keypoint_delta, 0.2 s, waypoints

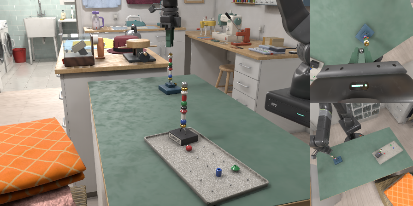R 64 186 1287, 0 100 0, 41 0 91, 16. Base. Camera 407, 0 34 94, 100 0 0

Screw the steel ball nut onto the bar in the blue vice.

R504501518506499516493499486 B500500500
